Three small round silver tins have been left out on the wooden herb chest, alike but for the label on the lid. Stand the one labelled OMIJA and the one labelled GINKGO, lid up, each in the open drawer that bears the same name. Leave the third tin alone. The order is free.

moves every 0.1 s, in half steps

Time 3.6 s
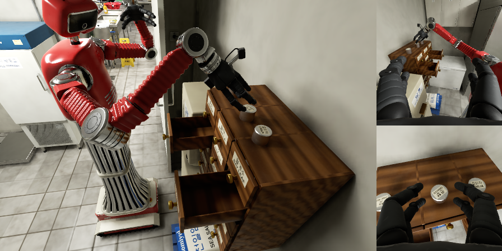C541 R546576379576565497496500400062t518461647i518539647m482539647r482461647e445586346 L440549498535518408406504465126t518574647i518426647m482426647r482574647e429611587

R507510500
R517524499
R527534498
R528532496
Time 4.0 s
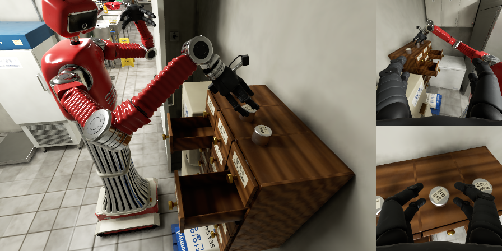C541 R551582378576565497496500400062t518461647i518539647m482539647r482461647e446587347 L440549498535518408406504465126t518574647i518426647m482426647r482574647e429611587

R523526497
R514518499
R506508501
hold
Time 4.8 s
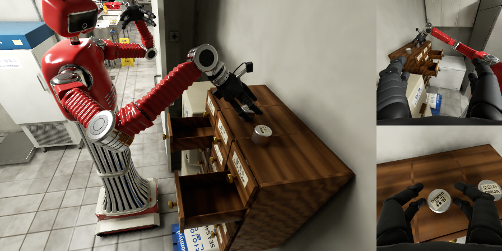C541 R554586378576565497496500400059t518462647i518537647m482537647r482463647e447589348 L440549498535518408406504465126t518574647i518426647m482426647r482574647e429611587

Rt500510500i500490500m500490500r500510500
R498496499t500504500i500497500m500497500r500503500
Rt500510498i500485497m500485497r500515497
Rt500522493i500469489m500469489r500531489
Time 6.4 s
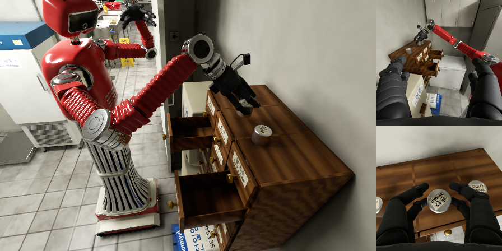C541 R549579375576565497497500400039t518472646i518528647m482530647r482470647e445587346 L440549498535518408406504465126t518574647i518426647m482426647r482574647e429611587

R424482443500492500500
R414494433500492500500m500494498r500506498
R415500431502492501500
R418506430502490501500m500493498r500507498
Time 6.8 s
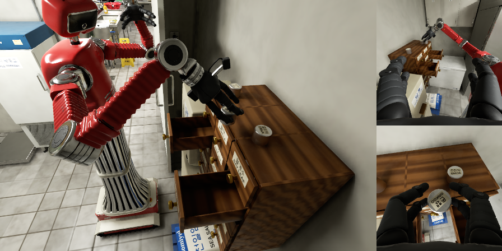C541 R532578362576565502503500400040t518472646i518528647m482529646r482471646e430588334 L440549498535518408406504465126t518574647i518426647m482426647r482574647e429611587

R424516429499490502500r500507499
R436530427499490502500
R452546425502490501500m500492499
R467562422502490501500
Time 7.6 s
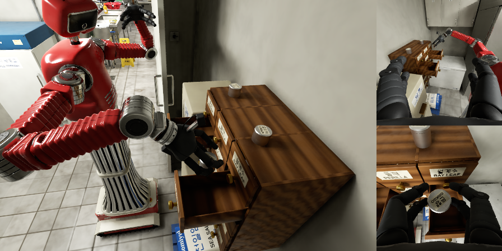C541 R518600334575565511515500401040t518472646i518528647m482529647r482471647e397587323 L440549498535518408406504465126t518574647i518426647m482426647r482574647e429611587

R496544460500496500500m500491498
R497532470500496500500
R496522479r500509498
R498512487m500490498
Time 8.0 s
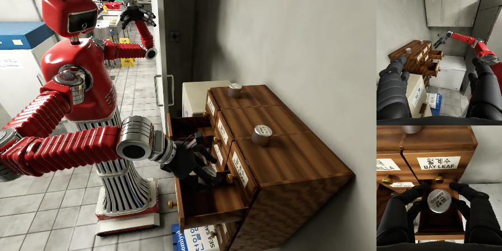C541 R518607328575565513517500401040t518472646i518528647m482529647r482471647e394587323 L440549498535518408406504465126t518574647i518426647m482426647r482574647e429611587

R499504495
Rr500510498
hold
hold
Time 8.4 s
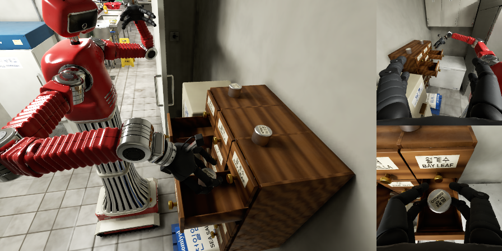C541 R518608327575565513517500401040t518472646i518528647m482529647r482471647e394587322 L440549498535518408406504465126t518574647i518426647m482426647r482574647e429611587

Rm500489498
R497500501
R502512501m500489497r500511498
R503530502
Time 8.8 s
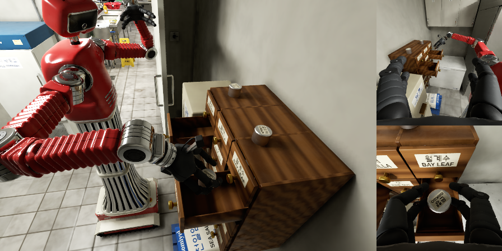C541 R518610328575565513517500401040t518472646i518528647m482529647r482471647e394587322 L440549498535518408406504465126t518574647i518426647m482426647r482574647e429611587

R508550502
R511564504m500489497
R518572506r500512497
R522570506
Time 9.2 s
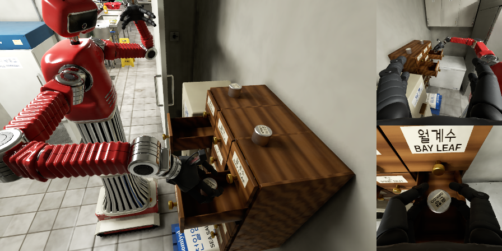C541 R521623329575565513517500401040t518472646i518528647m482529647r482471647e395587323 L440549498535518408406504465126t518574647i518426647m482426647r482574647e429611587

R527562505
R532552505
R529544506m500488497r500512497
R523538504r500513497
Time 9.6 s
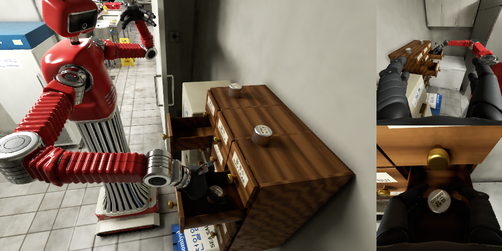C541 R527634330575565513517500401040t518472646i518528647m482529647r482471647e401590323 L440549498535518408406504465126t518574647i518426647m482426647r482574647e429611587

R511530502
R503522502500500500500
R497510501
hold
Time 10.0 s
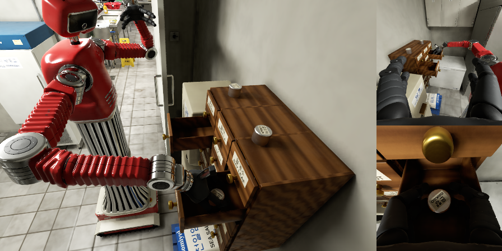C541 R529639330575565513517500401040t518472646i518528647m482529647r482471647e403591324 L440549498535518408406504465126t518574647i518426647m482426647r482574647e429611587

hold
Rm500487497r500514496
Rt500498500i500502500m500489497r500512497
Rt500494500i500506500m500493498r500508497
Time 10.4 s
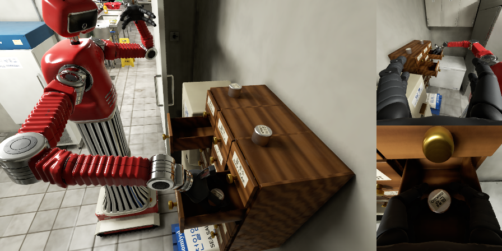C541 R529639330575565513517500401040t518472646i518528647m482529647r482471647e403591324 L440549498535518408406504465126t518574647i518426647m482426647r482574647e429611587

Rt500491500i500509500m500498498r500503498
Ri500508500m500500498r500501498
Rm500501499r500499499
Rt500498500m500502500r500498500
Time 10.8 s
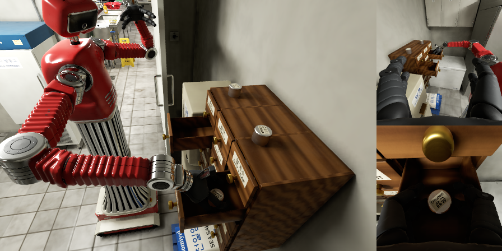C541 R529639330575565513517500401058t518463646i518537647m482531645r482470645e403591324 L440549498535518408406504465126t518574647i518426647m482426647r482574647e429611587

Rm500503500r500497500
Rm500504501r500496501
Rm500505501r500494501
Rm500504501
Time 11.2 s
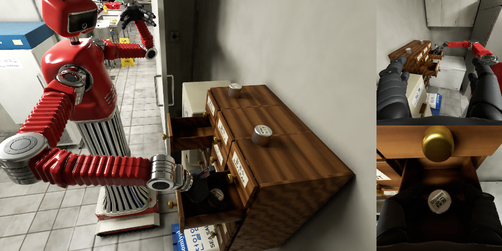C541 R529639330575565513517500401059t518463646i518537647m482535646r482465646e403591324 L440549498535518408406504465126t518574647i518426647m482426647r482574647e429611587

hold
hold
R490482497m500501500
R481464496
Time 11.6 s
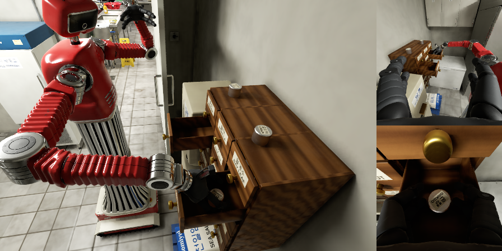C541 R528637330575565513517500401059t518462646i518537647m482537646r482463646e403591324 L440549498535518408406504465126t518574647i518426647m482426647r482574647e429611587

R471448494
R466438494
R467422492
R471410494e473494495
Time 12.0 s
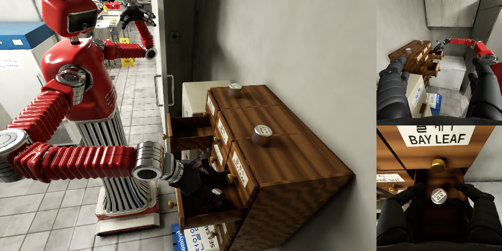C541 R522623328575565513517500401059t518462646i518537647m482537646r482463646e396587323 L439549498535518408406504465126t518574647i518426647m482426647r482574647e429611587

R477398500
R481386505500502500500
R486386515500508500500 L497498501
R491384523500514500500
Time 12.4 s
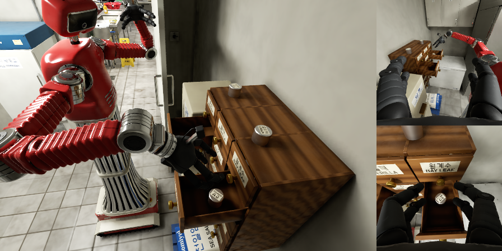C541 R518601330575565510513500401059t518462646i518537647m482537646r482463646e395587323 L439549498535518408406504465126t518574647i518426647m482426647r482574647e429611587

R496386530500516500500
R502388536500518500500
R523400544500520500500
R548414552501520498500
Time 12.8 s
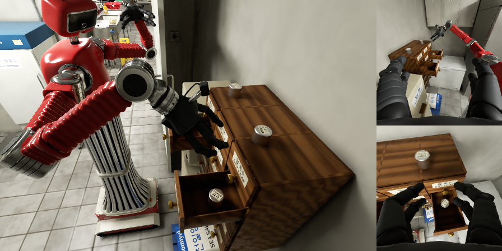C541 R519581336576565501502500400059t518462646i518537647m482537646r482463646e407588325 L439549498535518408406504465126t518574647i518426647m482426647r482574647e429611587

R576442557501518498500e619496546
R592466557498514499500
R592482553498512499500
R584494543498510499500
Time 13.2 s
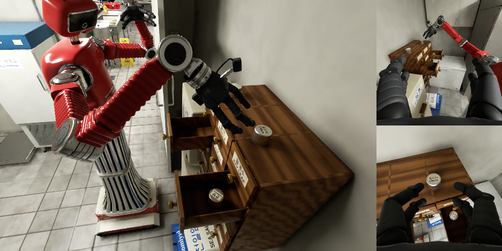C541 R539573349576565493490500400059t518462646i518537647m482537646r482463646e431586335 L440549498535518408406504465126t518574647i518426647m482426647r482574647e429611587

R568506527498508499500
R555514514
R539518505
R524516498501502498500
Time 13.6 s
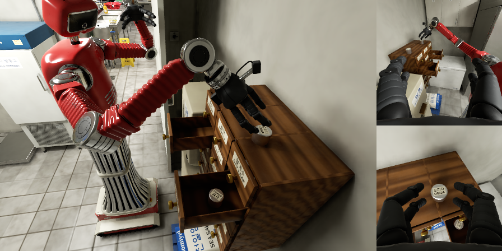C541 R550576352575565491488500401059t518462646i518537647m482537646r482463646e441586342 L440549498535518408406504465126t518574647i518426647m482426647r482574647e429611587

R510508499
hold
hold
hold
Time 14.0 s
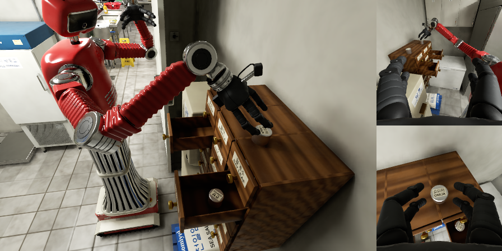C541 R551577352576565490487500401059t518462646i518537647m482537646r482463646e441587343 L440549498535518408406504465126t518574647i518426647m482426647r482574647e429611587

R508510498t500499500i500502500m500502500r500498500
R518524497
R525534497
R525532497t500499500
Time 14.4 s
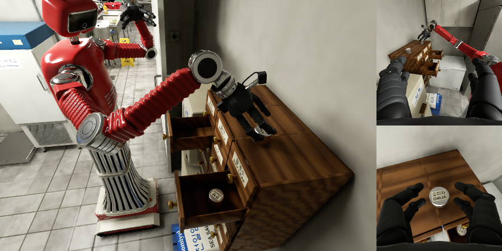C541 R555582351576565490487501401061t518462646i518539647m482539646r482462646e442588344 L440549498535518408406504465126t518574647i518426647m482426647r482574647e429611587

R523526497
R515518498
R505508499
hold
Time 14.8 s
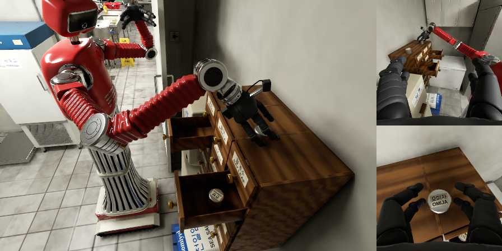C541 R558586351576565490487500401062t518461646i518539646m482539646r482462646e444589345 L440549498535518408406504465126t518574647i518426647m482426647r482574647e429611587

hold
hold
Rt500502500i500498500m500498500r500502500
Rt500505500i500495500m500495500r500505500
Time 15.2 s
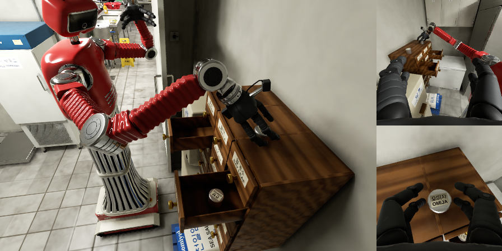C541 R558586351576565490487500401060t518462646i518538647m482538646r482462646e444589345 L440549498535518408406504465126t518574647i518426647m482426647r482574647e429611587

Rt500508500i500491500m500491500r500509500
Rt500510500i500489500m500489500r500511500
Rt500504499i500494499m500494499r500506499
Rt500515496i500478494m500478494r500522494
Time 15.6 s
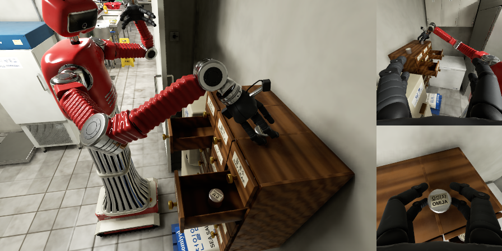C541 R558586351576565490487500401042t518471646i518529646m482530646r482470646e444589345 L440549498535518408406504465126t518574647i518426647m482426647r482574647e429611587

Rt500525491i500464485m500463485r500537485
Rt500531486i500458477m500453476r500546476
Rt500517493i500477488m500459481r500541481
Rt500483507i500525510m500497501r500502501
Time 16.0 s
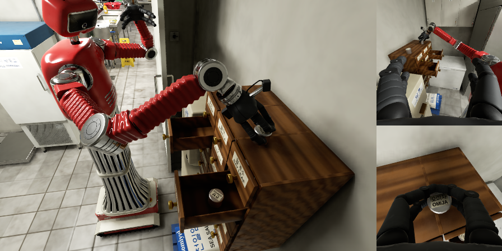C541 R558586351576565490487500401000t518491640i518501636m482528646r482472646e444589345 L440549498535518408406504465126t518574647i518426647m482426647r482574647e429611587

Rt500482507i500526511
Rr500503501
Rt500494502i500511503m500495500
R498496499t500497501i500505501m500496500r500503500
